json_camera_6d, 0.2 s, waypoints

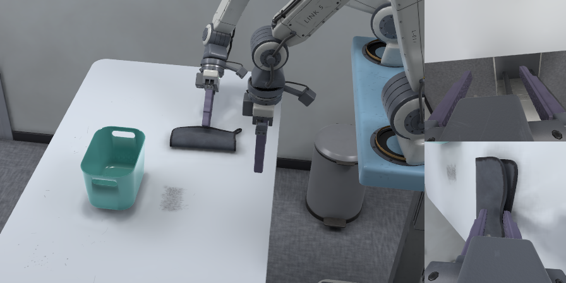R -16 -49 1730, -12 98 -17, 8 18 98, 26. L 99 22 1319, -2 79 62, 14 -61 78, 80. Camera 1063, 2 -79 -62
{"right": {"position": [-0.016, -0.049, 1.730], "rotation": [-0.990, -0.101, 0.100, 0.081, 0.178, 0.981], "gripper": 0.026}, "left": {"position": [0.099, 0.022, 1.319], "rotation": [-0.991, -0.099, 0.095, 0.136, -0.610, 0.781], "gripper": 0.080}}

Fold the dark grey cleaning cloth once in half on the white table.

{"right": {"position": [-0.014, -0.072, 1.735], "rotation": [-0.990, -0.103, 0.099, 0.093, 0.063, 0.994], "gripper": 0.026}, "left": {"position": [0.099, 0.022, 1.318], "rotation": [-0.991, -0.099, 0.095, 0.136, -0.610, 0.781], "gripper": 0.080}}
